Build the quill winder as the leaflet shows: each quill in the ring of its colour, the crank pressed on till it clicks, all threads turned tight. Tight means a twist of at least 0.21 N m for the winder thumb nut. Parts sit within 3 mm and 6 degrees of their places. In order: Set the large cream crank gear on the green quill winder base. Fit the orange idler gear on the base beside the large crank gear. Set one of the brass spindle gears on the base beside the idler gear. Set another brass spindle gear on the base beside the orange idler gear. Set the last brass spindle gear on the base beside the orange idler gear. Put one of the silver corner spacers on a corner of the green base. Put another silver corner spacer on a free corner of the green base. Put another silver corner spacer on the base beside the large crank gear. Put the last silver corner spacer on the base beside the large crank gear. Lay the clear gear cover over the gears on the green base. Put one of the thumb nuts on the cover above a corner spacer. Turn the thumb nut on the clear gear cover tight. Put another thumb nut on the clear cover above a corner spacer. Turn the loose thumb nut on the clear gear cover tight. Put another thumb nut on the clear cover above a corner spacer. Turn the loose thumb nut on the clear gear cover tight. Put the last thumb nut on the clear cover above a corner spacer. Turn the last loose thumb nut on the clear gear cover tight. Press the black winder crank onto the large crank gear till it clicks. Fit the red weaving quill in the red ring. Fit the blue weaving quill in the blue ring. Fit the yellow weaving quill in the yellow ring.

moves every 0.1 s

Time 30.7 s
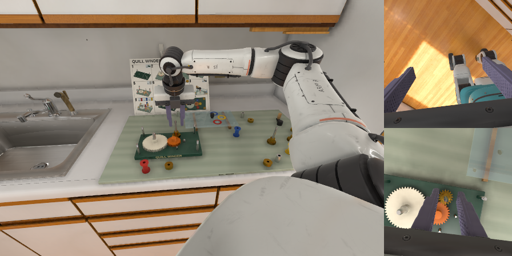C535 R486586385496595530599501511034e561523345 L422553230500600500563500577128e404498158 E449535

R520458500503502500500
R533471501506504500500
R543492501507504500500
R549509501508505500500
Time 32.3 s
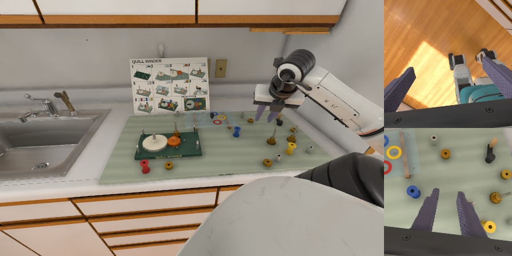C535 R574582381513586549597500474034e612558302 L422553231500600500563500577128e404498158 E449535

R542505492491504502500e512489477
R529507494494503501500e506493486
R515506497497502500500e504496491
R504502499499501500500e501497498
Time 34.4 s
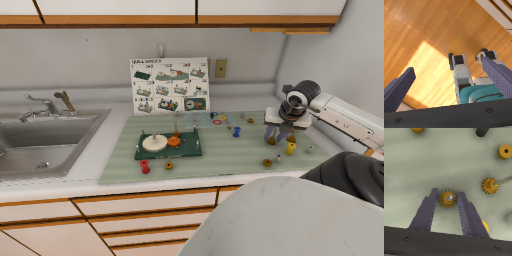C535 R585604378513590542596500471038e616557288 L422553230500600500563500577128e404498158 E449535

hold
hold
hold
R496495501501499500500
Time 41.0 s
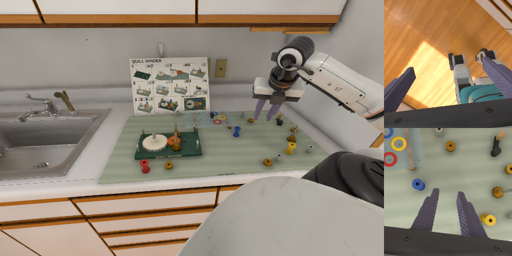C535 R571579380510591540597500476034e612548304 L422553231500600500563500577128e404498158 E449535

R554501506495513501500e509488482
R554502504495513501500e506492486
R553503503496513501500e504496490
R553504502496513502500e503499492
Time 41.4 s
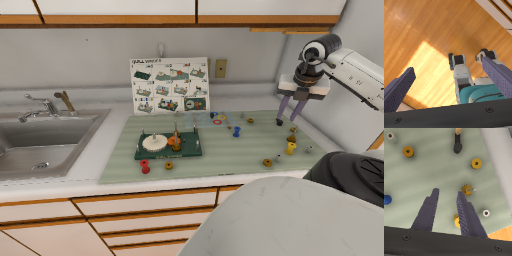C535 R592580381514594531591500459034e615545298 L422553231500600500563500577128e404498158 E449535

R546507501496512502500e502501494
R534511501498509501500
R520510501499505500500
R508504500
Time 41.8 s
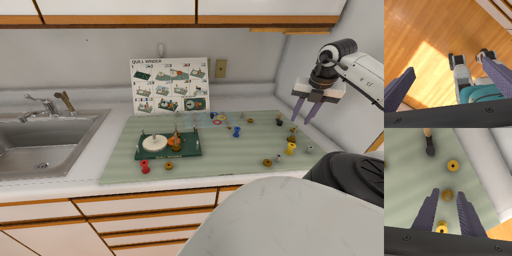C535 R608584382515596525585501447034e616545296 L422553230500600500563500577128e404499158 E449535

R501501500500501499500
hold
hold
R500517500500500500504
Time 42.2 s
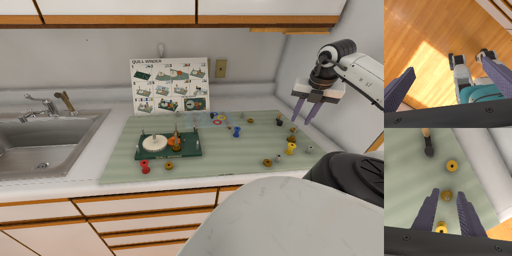C535 R608584382516595525584500447034e616545296 L422553230500600500563500577128e404499158 E449535

R500533500
R500539500e502509492
R499537500e501511494
R500527500e500509497
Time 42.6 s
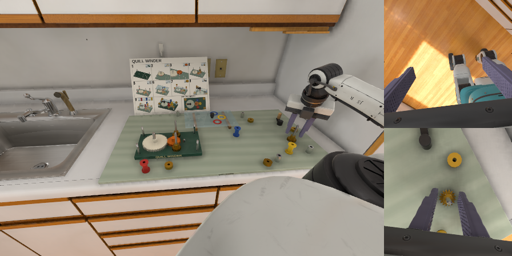C535 R608601381516596525584500446038e616548293 L422553230500600500563500577128e404498158 E449535

R500515500
R500507500
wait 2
R500499500
R500499500500500500462
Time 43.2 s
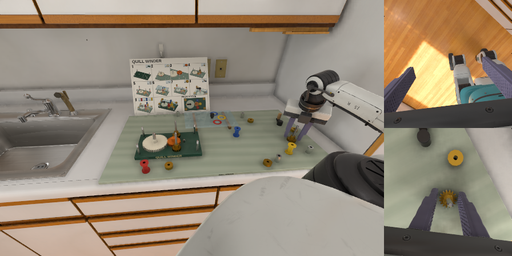C535 R608604382516595525584500446038e616549292 L422553230500600500563500577128e404498158 E449535

hold
R501500500
hold
hold
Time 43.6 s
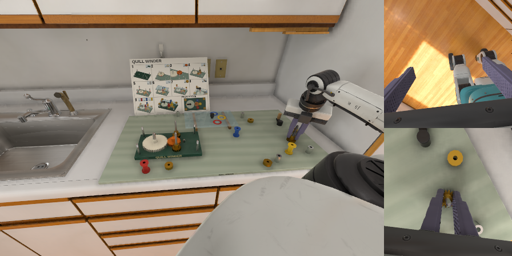C535 R608604382516595525585500447018e616549292 L422553230500600500563500577128e404498158 E449535

hold
R499499499500499500500
R493491499500496500500
R485482499500493500500
R474480497500489500500
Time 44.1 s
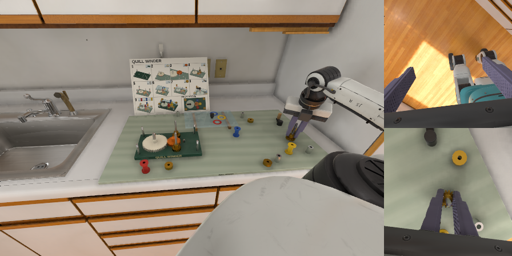C535 R606601381515595526587500450018e616548292 L422553230500600500563500577128e404498158 E449535

R465482495500484500500
R461485495500482500500e498501506
R461488496500482500500
R461490497500483500500
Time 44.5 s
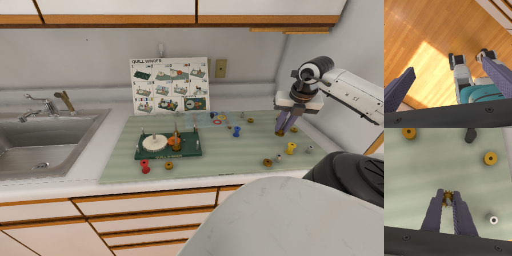C535 R591594380509595529596500472018e616548294 L422553230500600500563500577128e404498159 E449535

R460491496499483500500
R459492497499482501500
R460493497500482501500e495501513
R460494497500482500500e494503515
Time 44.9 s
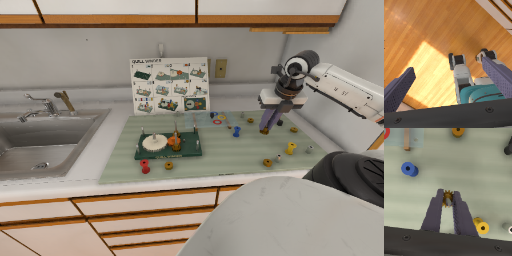C535 R571590378499595530600500502018e614547300 L422553230500600500563500577128e404498158 E449535

R459495498500482500500
R458497498500482501500
R459498498500483501500
R459498498500483500500
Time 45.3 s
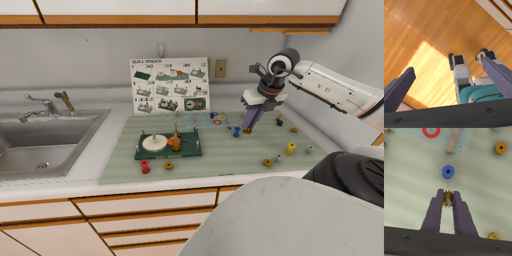C535 R555589377492595529597500526018e611546308 L422553230500600500563500577128e404498158 E449535

R458498499500482500500
R458499499500482500500
R459500498500482501500e484500522
R459500498500482501500
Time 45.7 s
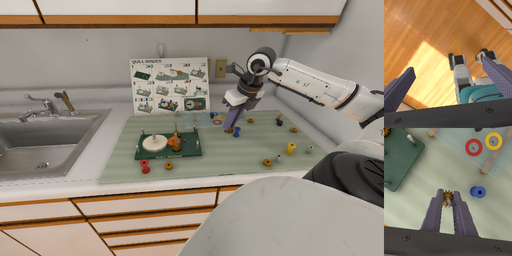C535 R534588377484596525584500554018e604544318 L422553230500600500563500577128e404498158 E449535

R459500498500483500500
R459502497500483500500
R459503497500482501500
R460503497500482501500
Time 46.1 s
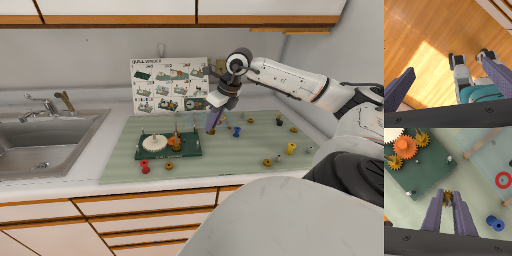C535 R516589376478596519567500575018e596542328 L422553230500600500563500577128e404498158 E449535

R459504497500483500500
R459505496500483500500
R461506497500483500500
R468507498500486501500
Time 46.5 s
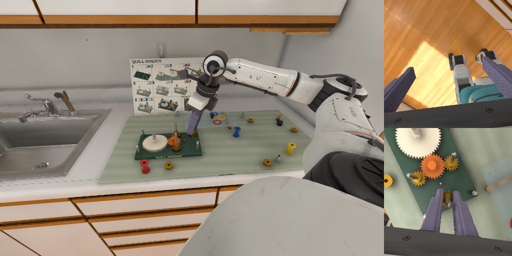C535 R500591375474596514547500588018e584540337 L422553230500600500563500577128e404498158 E449535

R477508498500489501500
R488506498
hold
R500501500501500500500
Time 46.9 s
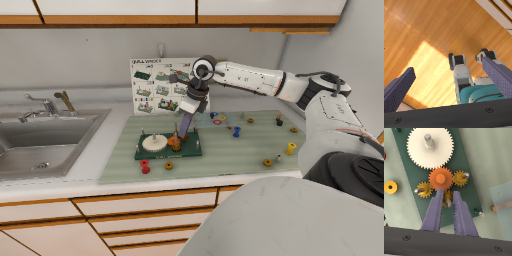C535 R492594374472596510535501593018e580539340 L422553230500600500563500577128e404498158 E449535

hold
hold
hold
R500502500
R500505500500501500500
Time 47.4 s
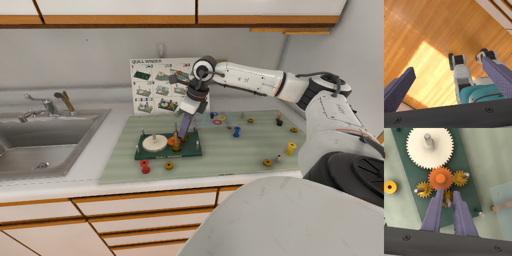C535 R492595374472595511535500594018e580540340 L422553230500600500563500577128e404498158 E449535

R500508499
R500509500
R501510500
R501510500
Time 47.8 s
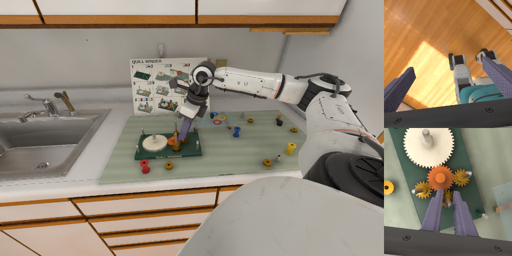C535 R492598374472596511536500593018e580540340 L422553230500600500563500577128e404498158 E449535

R500507500
hold
hold
R500503500500500500516
hold
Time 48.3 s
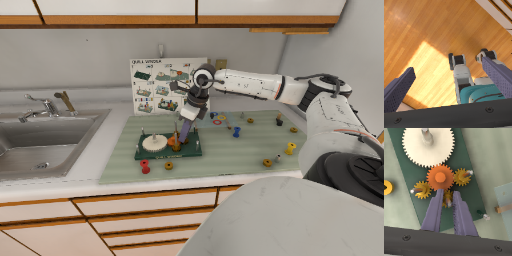C535 R492600374472595511536500593018e581540340 L422553231500600500563500577128e404499159 E449535

hold
hold
R500497500
R500486500
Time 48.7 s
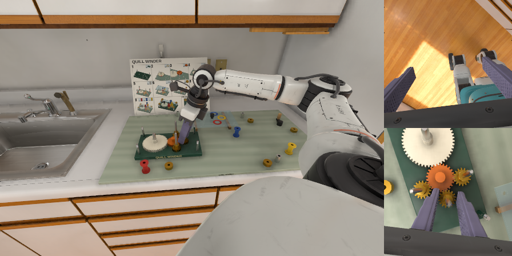C535 R492599374472595511536500593034e581540340 L422553230500600500563500577128e404498158 E449535

R499473501
R499460502
R500452506500501501500
R499457519501502503500
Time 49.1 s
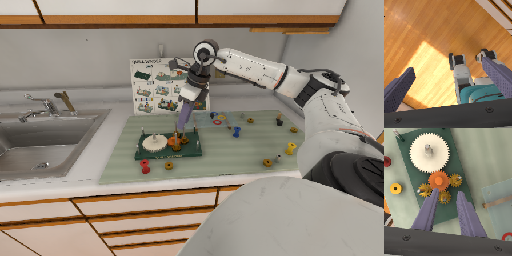C535 R492581377471595512537500593034e579538341 L422553231500600500563500577128e404498159 E449535

R496469533502503506500
R494487545503504507500
R492502552504505507500
R490512554504505507500
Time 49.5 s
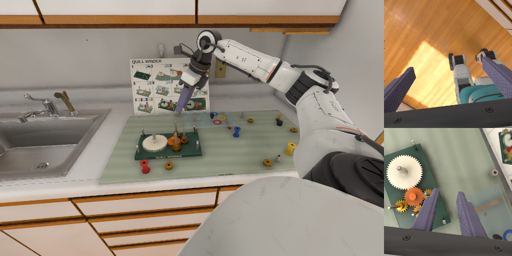C535 R489576394463592517542500591034e574537343 L422553230500600500563500577128e404498158 E449535

R489516554504505507500e484500506
R489520553504505506500e482500506
R489523551504506506500
R490528548504505505500
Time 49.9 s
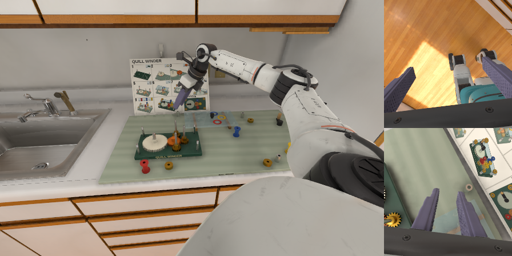C535 R484586419456586524549501587034e565538346 L422553230500600500563500577128e404498158 E449535

R491530545504504505500
R493527537504504504500
R495521527503503503500
R497511515
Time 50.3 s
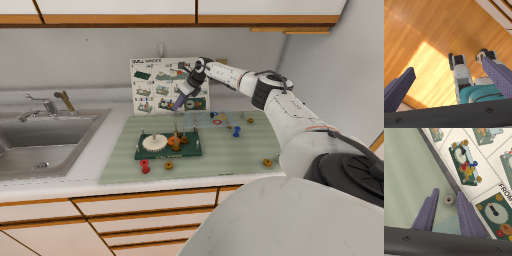C535 R482596433452583529553501585034e554542349 L422553230500600500563500577128e404498158 E449535

R499504505
hold
hold
hold
hold
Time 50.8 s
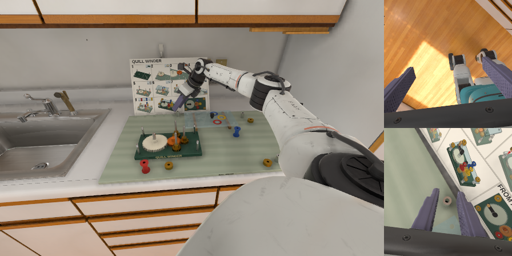C535 R482596433452583530553500585034e553542349 L422553230500600500563500577128e404498158 E449535

hold
R500501500
hold
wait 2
R500511501
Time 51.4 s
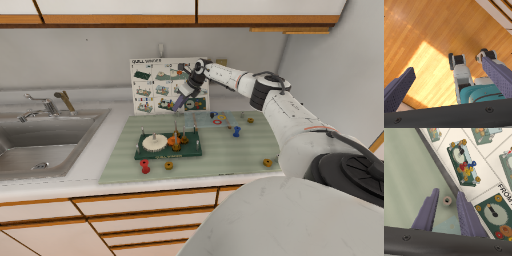C535 R482597433452583530553500585034e553542349 L422553230500600500563500577128e404498158 E449535

R501521501
R501520500
R500513500
R500506500
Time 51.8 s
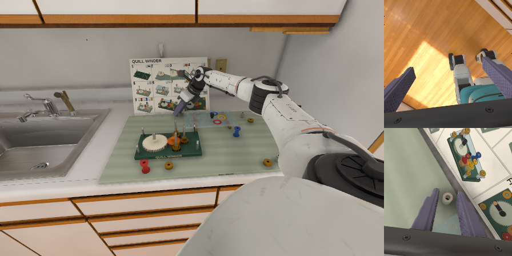C535 R482604434452583530553500585034e552545349 L422553230500600500563500577128e404498158 E449535

hold
hold
R500500500500500500466
hold
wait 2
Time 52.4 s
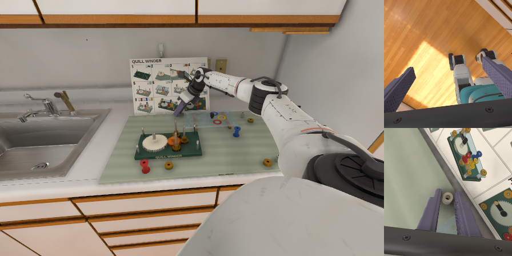C535 R482605434452583530553500585024e552545349 L422553230500600500563500577128e404498158 E449535

hold
hold
R500499499
R502490495500502500500
R506480489500504500500
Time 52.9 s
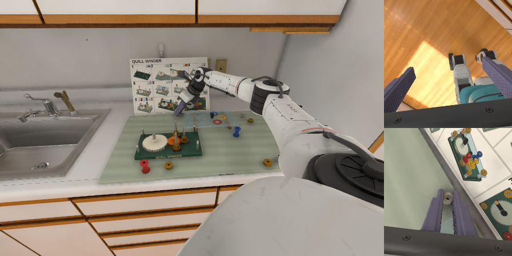C535 R482603433453583530554500584016e554545349 L422553230500600500563500577128e404498158 E449535

R511474477500507501500
R516473467500511501500
R519475461500513500500
R520479459499513500500
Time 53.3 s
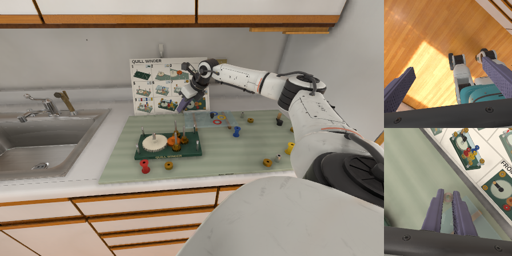C535 R488592420458582538566499575016e572541344 L422553230500600500563500577128e404498159 E449535

R521482458499514500500
R522485457499515500500
R522489456499515500500
R521494457499514499500
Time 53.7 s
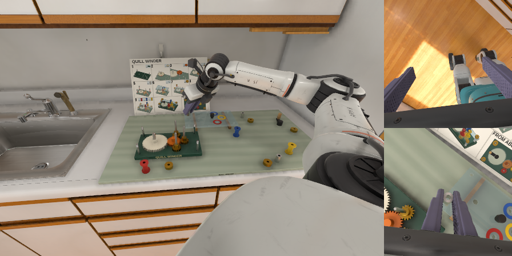C535 R496585403465582546580500561016e587540336 L422553230500600500563500577128e404498159 E449535

R518499464498512499500
R513503474499509500500
R507505486499505500500
R502505496
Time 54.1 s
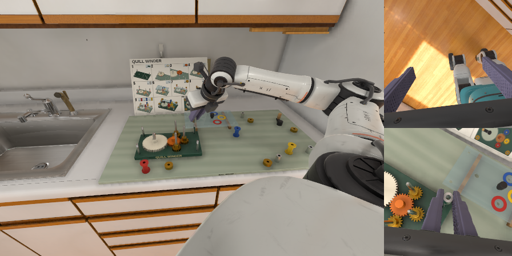C535 R503585389473582551588500547016e592540332 L422553231500600500563500577128e404498159 E449535

R500503500
hold
hold
R500502500
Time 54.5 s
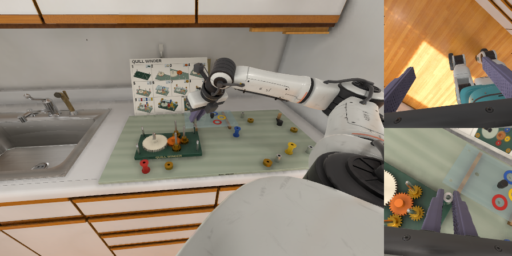C535 R503586389473582550588500547016e592540332 L422553230500600500563500577128e404498158 E449535

R500505500
R500507500
R500508501499500499500
R499508501497500498500
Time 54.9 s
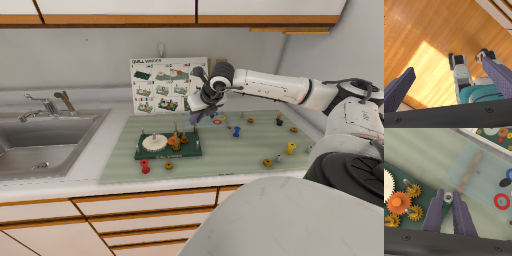C535 R503589389474583549588500547016e592541332 L422553230500600500563500577128e404498159 E449535

R499507501496500498500
R500506501497500499500
R500506501
R500506501
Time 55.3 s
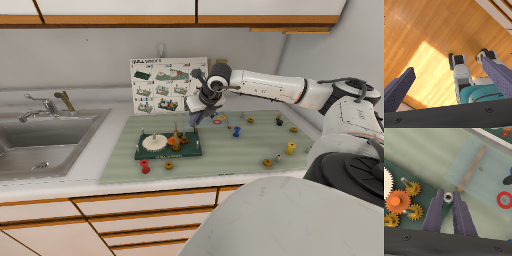C535 R503592389475585546588501547016e590541333 L422553231500600500563500577128e404498159 E449535

R500506501501500500500
hold
hold
hold
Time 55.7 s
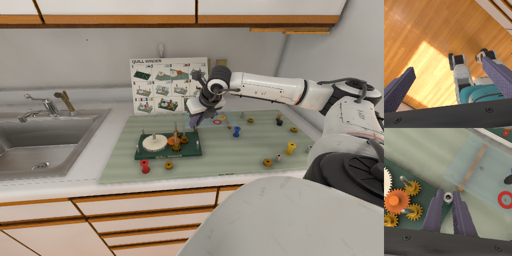C535 R503593389475585546588500547016e590541333 L422553231500600500563500577128e404498159 E449535

R500505501502500501500
R500510500504500502500
R500514500503500502500
R500514500
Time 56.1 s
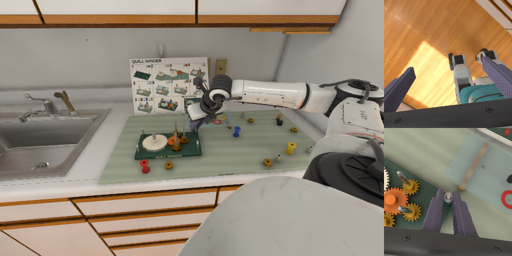C535 R503597389474583550588500547016e592541331 L422553230500600500563500577128e404498158 E449535

R500512500
R500509500
R500505499
hold
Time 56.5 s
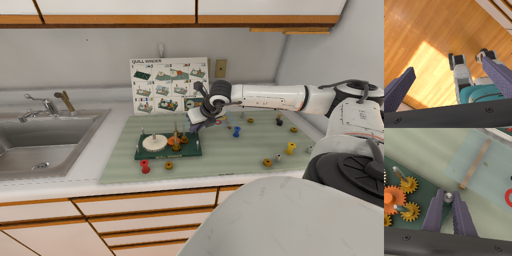C535 R503600389473582550588500547016e592541331 L422553231500600500563500577128e404498159 E449535

hold
R500502500500500500518
hold
hold
hold
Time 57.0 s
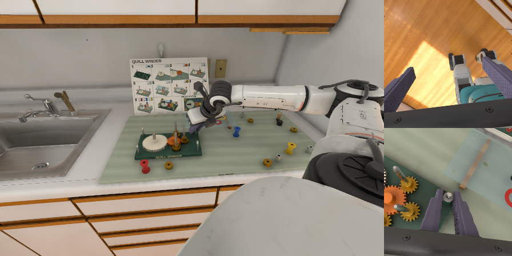C535 R503600389473582550588500547030e592541331 L422553231500600500563500577128e404498159 E449535

hold
R500500499
R500494499
R501483500
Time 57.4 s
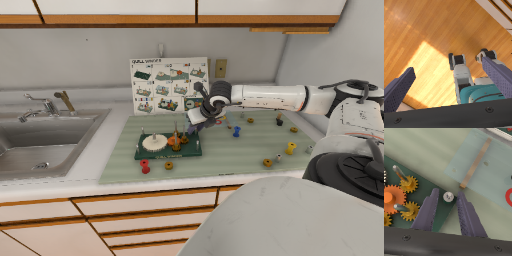C535 R503600389473582550588500547034e592541331 L422553230500600500563500577128e404498158 E449535

R504470503499501500500
R509459506499503499500
R519466513498507498500
R531486521496511498500
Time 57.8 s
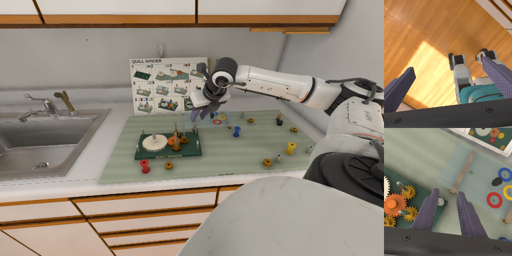C535 R506586391476583550590500544034e593540331 L422553231500600500563500577128e404498159 E449535

R540502527495514498500e504503497
R543509529495515498500e504503498
R543509528495515498500e502501499
R543510527495515499500e501500500
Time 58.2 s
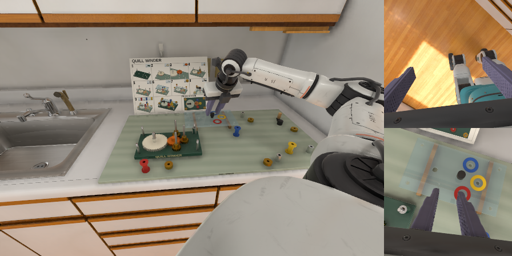C535 R526587404490588546598500521034e594540330 L422552231500600500563500577128e404498158 E449535

R542510528495515499500
R542510528495515499500
R542510527495515499500
R542510527495515499500
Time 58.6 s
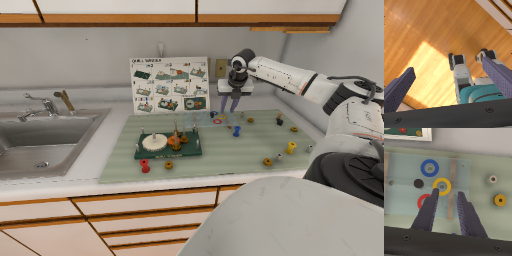C535 R545591416500592539600500499034e592540332 L422552230500600500563500577128e404498158 E449535

R541510527495515500500
R541510527495515501500
R537508524496514500500
R529506520497511500500e482497512
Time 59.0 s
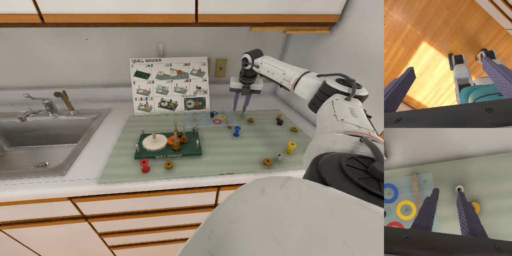C535 R563596427507595530597501476034e585540337 L422552230500600500563500577128e404498158 E449535

R518504513498507500500e486497508
Re494498503
R501500501
hold
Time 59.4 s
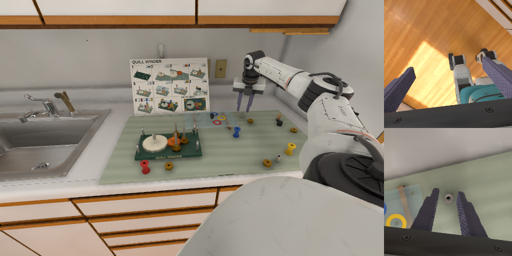C535 R567598430508596528596500470034e581541339 L422554231500600500563500577128e404499158 E449535

hold
R501511500
R502521499
R502520499
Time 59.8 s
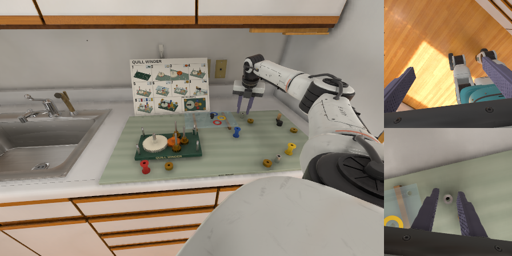C535 R568602430509596528596500471034e582541339 L422554230500600500563500577128e404499158 E449535

R500514500
R499507500
hold
hold
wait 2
